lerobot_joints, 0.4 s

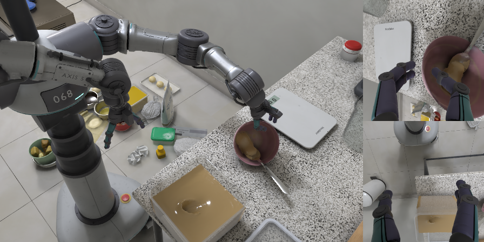R joints 140 -7 55 94 -32 -60 -22, 271 49 929, 0 0 -100, 0 100 0, 83, tips 0 -50 96, 8 49 97, -8 49 97. L joints 78 48 110 67 50 88 -79, 462 380 868, 28 41 -87, -1 -90 -43, 22, tips 0 17 95, 8 -16 97, -8 -16 97. Torso joints 240. Camera 717 -186 1512, -49 46 -74, 68 73 0
{"right_j1.pos": 140.4, "right_j2.pos": -7.4, "right_j3.pos": 54.8, "right_j4.pos": 94.3, "right_j5.pos": -32.5, "right_j6.pos": -59.7, "right_j7.pos": -22.4, "right_grip.pos": 100, "right_thumb_x.pos": 0.0, "right_thumb_y.pos": -49.8, "right_thumb_z.pos": 96.1, "right_index_x.pos": 7.6, "right_index_y.pos": 49.0, "right_index_z.pos": 96.9, "right_middle_x.pos": -7.6, "right_middle_y.pos": 49.0, "right_middle_z.pos": 96.9, "left_j1.pos": 78.5, "left_j2.pos": 48.3, "left_j3.pos": 110.0, "left_j4.pos": 66.5, "left_j5.pos": 50.4, "left_j6.pos": 87.5, "left_j7.pos": -79.4, "left_grip.pos": 26, "left_thumb_x.pos": 0.0, "left_thumb_y.pos": 16.8, "left_thumb_z.pos": 95.4, "left_index_x.pos": 7.6, "left_index_y.pos": -16.2, "left_index_z.pos": 96.5, "left_middle_x.pos": -7.6, "left_middle_y.pos": -16.1, "left_middle_z.pos": 96.5, "t1.pos": 239.8}

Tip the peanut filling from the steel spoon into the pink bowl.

{"right_j1.pos": 140.4, "right_j2.pos": -7.4, "right_j3.pos": 54.8, "right_j4.pos": 94.2, "right_j5.pos": -32.5, "right_j6.pos": -59.7, "right_j7.pos": -22.5, "right_grip.pos": 100, "right_thumb_x.pos": 0.0, "right_thumb_y.pos": -49.8, "right_thumb_z.pos": 96.1, "right_index_x.pos": 7.6, "right_index_y.pos": 49.0, "right_index_z.pos": 96.9, "right_middle_x.pos": -7.6, "right_middle_y.pos": 49.0, "right_middle_z.pos": 96.9, "left_j1.pos": 77.5, "left_j2.pos": 47.7, "left_j3.pos": 109.5, "left_j4.pos": 63.7, "left_j5.pos": 50.1, "left_j6.pos": 84.6, "left_j7.pos": -80.2, "left_grip.pos": 16, "left_thumb_x.pos": 0.0, "left_thumb_y.pos": 9.5, "left_thumb_z.pos": 94.0, "left_index_x.pos": 7.6, "left_index_y.pos": -10.1, "left_index_z.pos": 95.0, "left_middle_x.pos": -7.6, "left_middle_y.pos": -10.6, "left_middle_z.pos": 95.1, "t1.pos": 239.9}
